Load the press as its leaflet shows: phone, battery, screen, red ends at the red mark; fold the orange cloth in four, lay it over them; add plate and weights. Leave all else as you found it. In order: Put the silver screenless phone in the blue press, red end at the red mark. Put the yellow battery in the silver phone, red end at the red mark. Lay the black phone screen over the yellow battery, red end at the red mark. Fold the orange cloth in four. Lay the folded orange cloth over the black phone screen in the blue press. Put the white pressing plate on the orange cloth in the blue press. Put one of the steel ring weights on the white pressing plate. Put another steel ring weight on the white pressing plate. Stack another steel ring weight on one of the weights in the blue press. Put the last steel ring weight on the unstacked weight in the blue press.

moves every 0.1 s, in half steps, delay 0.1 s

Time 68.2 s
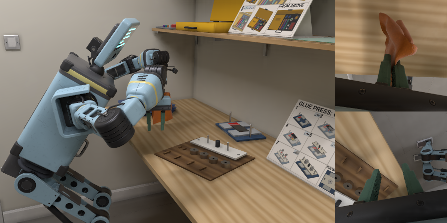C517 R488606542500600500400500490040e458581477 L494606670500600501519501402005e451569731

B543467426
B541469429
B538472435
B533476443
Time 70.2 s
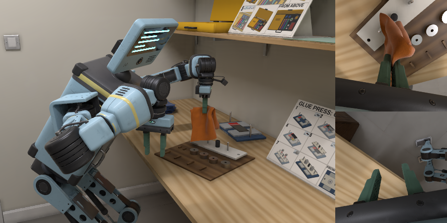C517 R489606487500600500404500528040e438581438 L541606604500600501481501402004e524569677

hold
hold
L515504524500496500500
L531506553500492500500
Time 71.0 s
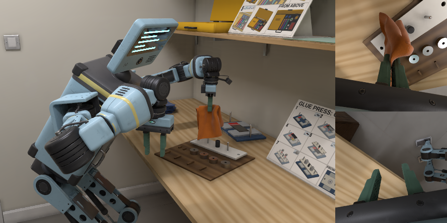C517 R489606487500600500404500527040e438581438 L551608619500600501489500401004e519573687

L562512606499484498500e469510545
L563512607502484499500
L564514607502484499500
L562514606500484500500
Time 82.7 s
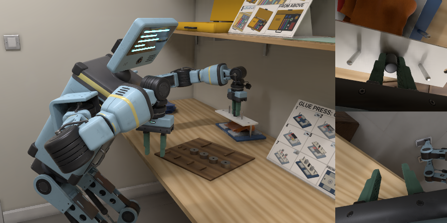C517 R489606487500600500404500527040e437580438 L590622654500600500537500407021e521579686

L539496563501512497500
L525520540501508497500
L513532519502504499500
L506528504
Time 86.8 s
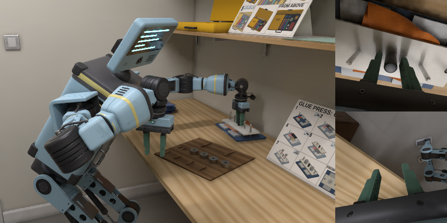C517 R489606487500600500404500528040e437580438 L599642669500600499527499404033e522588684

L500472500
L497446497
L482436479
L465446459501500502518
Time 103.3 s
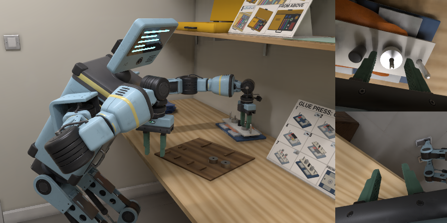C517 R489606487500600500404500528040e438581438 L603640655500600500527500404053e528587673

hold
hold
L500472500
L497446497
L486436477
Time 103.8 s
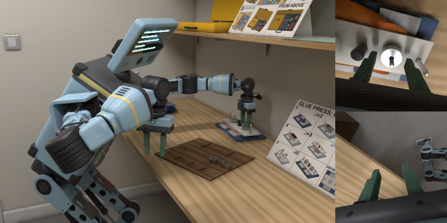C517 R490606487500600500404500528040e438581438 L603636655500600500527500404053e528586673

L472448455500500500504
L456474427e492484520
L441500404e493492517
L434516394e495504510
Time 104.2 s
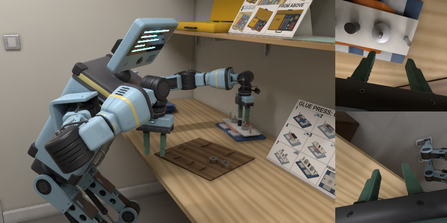C517 R489606487500600500404500528040e437580438 L595628643501600501527500404057e526582676

L431518393
L433516392
L433516392
L432516390499500503500
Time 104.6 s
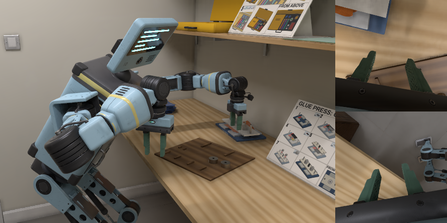C517 R489606487500600500404500527040e437580438 L581631620501600501527500404057e526583676

L433516392
L433516392
L434516394e516500444
L434516394
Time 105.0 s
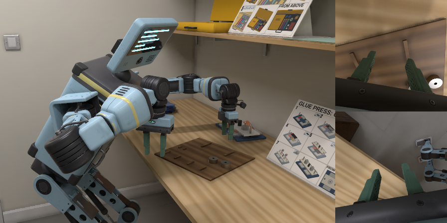C517 R489606487500600500404500528040e437580438 L568634600500600501527500404057e530585667

L437514397
L443512408
L450512424
L463508441
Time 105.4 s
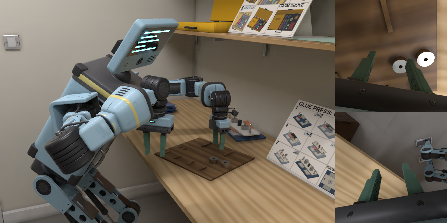C517 R489606487500600500404500528040e438581438 L553638576500600500527500404057e533585652

L475506458
L486504479
hold
L500500500
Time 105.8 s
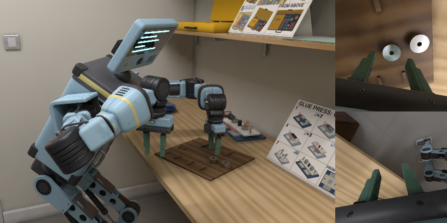C517 R489606487500600500404500527040e438581438 L548639569500600500527500404057e533586645

hold
L500502500
L502516499
L501530497
L501534497
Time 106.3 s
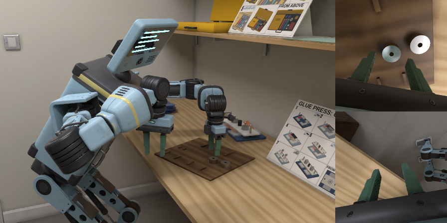C517 R489606487500600500404500528040e438581438 L549641569500600500527500404057e533587645

L500530500
L500528500
L500524500
L500514500
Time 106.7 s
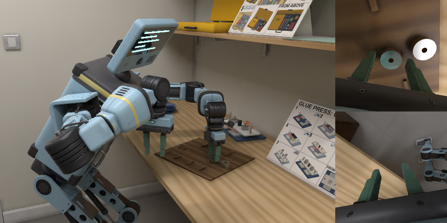C517 R489606487500600500404500528040e438581438 L549647569500600500527500404057e533590644

hold
hold
L500500500500500500475
hold
hold
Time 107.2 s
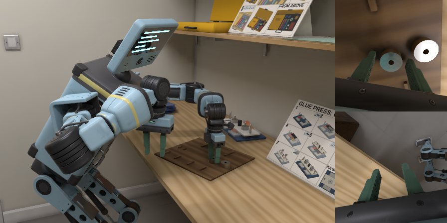C517 R489606487500600500404500528040e438581438 L549649569500600500527500404050e533591645

hold
hold
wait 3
L503474508
L507452521
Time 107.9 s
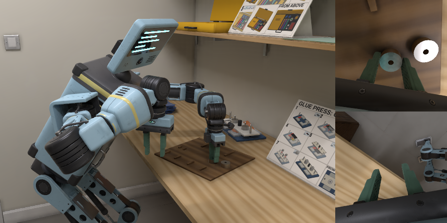C517 R489606487500600500404500528040e438581438 L549648569500600500527500404040e533591644

L524454557
L538472597
L547480617e485486598
L548482621e481486591
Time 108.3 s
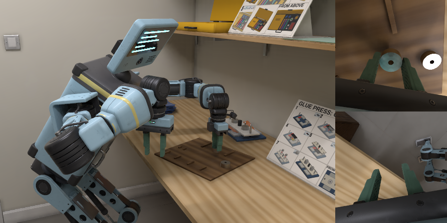C517 R489606487500600500404500528040e438581438 L555640584500600500527500404040e532588655

L548482619e475490587
L548484619e470494584
L548484621e469496576
L548484621e469494568
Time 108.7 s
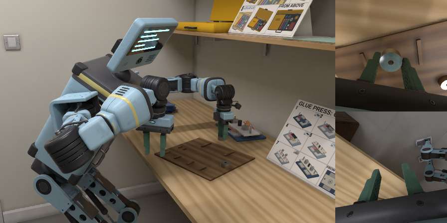C517 R489606487500600500404500527040e437580438 L565637609500600500527500404040e527585674

L548482621
L548482619
L546482620
L546482622
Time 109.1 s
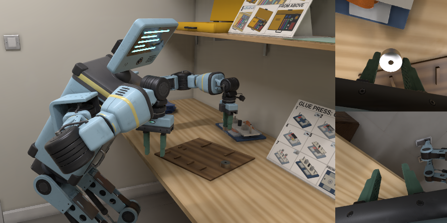C517 R489606487500600500404500528040e438581438 L575633635500600500527500404040e521584687

L548482621
L548484619
L547484617
L546484615e499486498
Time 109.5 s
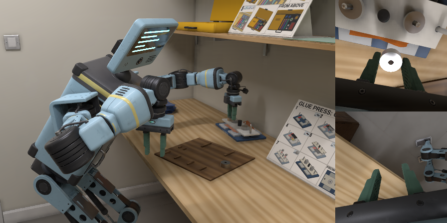C517 R489606487500600500404500528040e438581438 L586630661499600500527500404040e516584693

L539484601
L532488580
L520500552
L514508527
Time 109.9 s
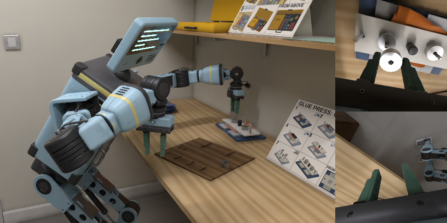C517 R489606487500600500404500527040e437580438 L593627681499600499527500404040e517582692

L506508511
hold
hold
hold
hold
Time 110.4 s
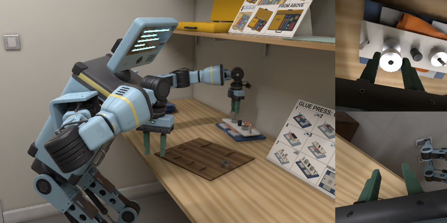C517 R489606487500600500404500528040e437580438 L594629683499600500527500404040e518582691

L504508501499500498500
L509516501
L507522502
L502524499
L500526500
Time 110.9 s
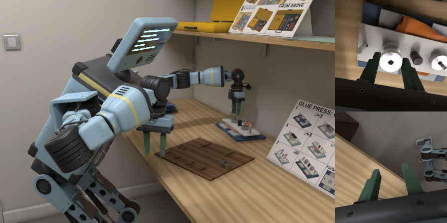C517 R489606487500600500404500528040e437580438 L596632684500600500527500404040e519583690

L500524500
L500514500
L500506500500500500514
L500500500500500500513
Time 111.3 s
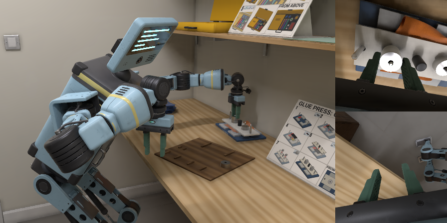C517 R489606487500600500404500527040e437580438 L596637684500600500527500404040e518585691

hold
hold
hold
hold
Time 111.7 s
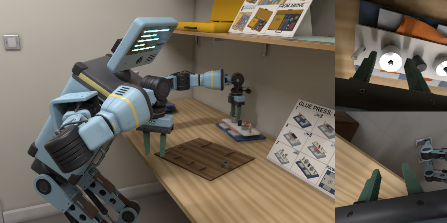C517 R489606487500600500404500527040e437580438 L596637684500600500527500404053e519585690

L498474494
L493452481500500500504
L484462442
L472490402
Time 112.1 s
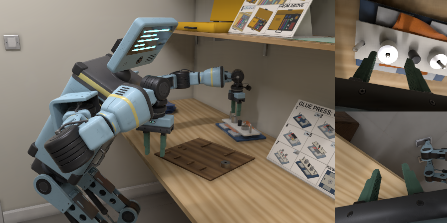C517 R489606487500600500404500528040e437580438 L595630681501600500527500404057e518583691

L466508378
L465510375e506500492
L464510373
L464510373
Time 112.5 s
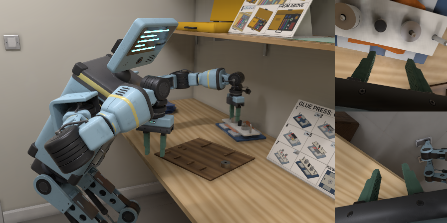C517 R489606487500600500404500528040e437580438 L588631655501600501527500404057e518584691

L464510371
L464510371
L464510371
L464510373e532498434
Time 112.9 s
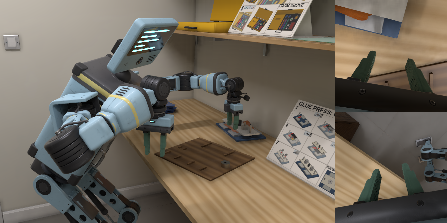C517 R489606487500600500404500528040e438581438 L581633631501600500527500404057e523584683

L464510373e530498428
L464510373e526500423
L464512373e525502413
L465510375
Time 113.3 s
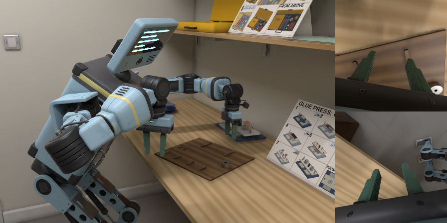C517 R490606487500600500404500528040e438581438 L572636600501600500527500404057e529585668

L465512375
L466510376500500500500
L468508388
L471506404
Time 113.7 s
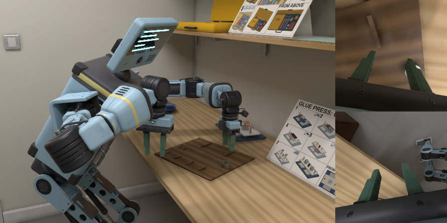C517 R489606487500600500404500527040e437580438 L564638574500600501527500404057e533585647

L478506425
L485504446
L493502473
hold
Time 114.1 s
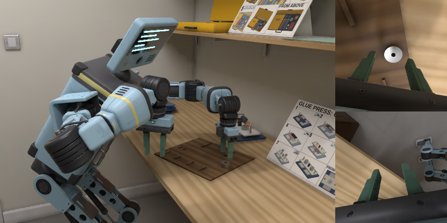C517 R489606487500600500404500528040e437580438 L560639559500600501527500404057e532586632

hold
hold
hold
L501514497
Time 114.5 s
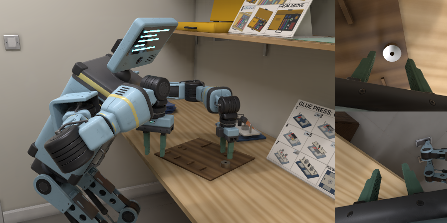C517 R489606487500600500404500527040e437580438 L560639559501600500527500404057e532586631

L501530496499500503500
L499536496
L499532498
L499526498
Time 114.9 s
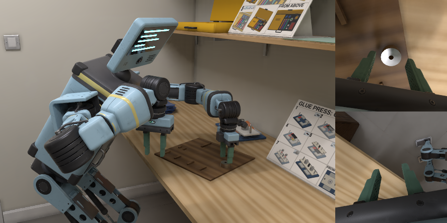C517 R489606487500600500404500528040e437580438 L560645558499600500527500404057e532589630

L499522498
L500514500
hold
L500500500
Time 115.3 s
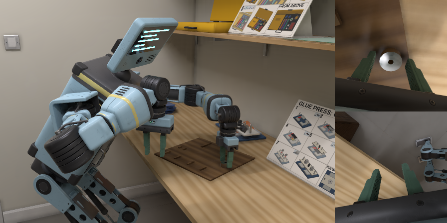C517 R489606487500600500404500528040e437580438 L560649558499600500527500404057e532591630

L500500500500500500475
hold
hold
hold
hold
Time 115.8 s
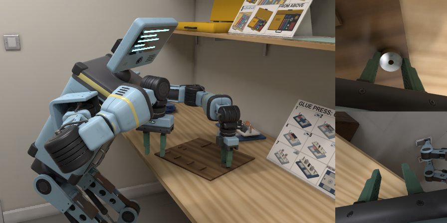C517 R489606487500600500404500528040e437580438 L560649558499600500527500404040e532591630

hold
L502476506
L508454518
L525452553
L540468592500500500490
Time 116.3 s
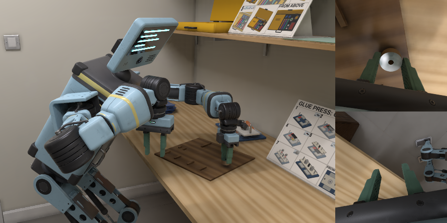C517 R490606487500600500404500527040e437580438 L561644560500600500527500404040e532589632

L549478612
L551480616
L550480614
L550480614
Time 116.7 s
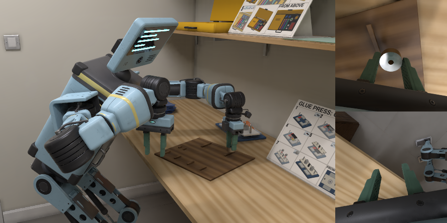C517 R490606487500600500404500527040e437580438 L570639582500600499527500404040e533587649

L553480615e491484565
L553480615
L550480614
L550480614
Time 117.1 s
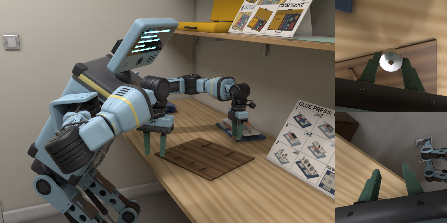C517 R489606487500600500404500528040e438581438 L582635606499600500527500404040e530584664

L551480616502500499500
L553480615501500497500
L550480614
L548482608
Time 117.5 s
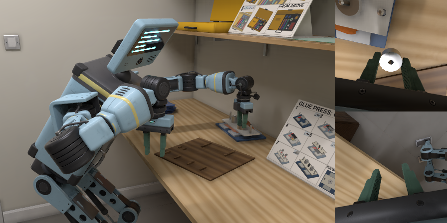C517 R489606487500600500404500528040e438581438 L593630631500600500527500404040e528583672

L541484594
L532488574
L521498548
L513508525
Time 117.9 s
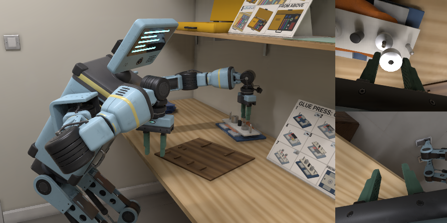C517 R490606487500600500404500528040e438581438 L601627651500600499527499404040e528581672

L506508511502500499500
hold
hold
hold
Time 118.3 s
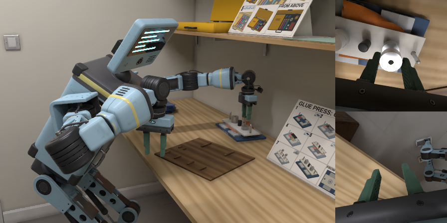C517 R489606487500600500404500528040e438581438 L603629655500600500527500404040e528581671

hold
L499508498
L497518499
L498526501
L501526502
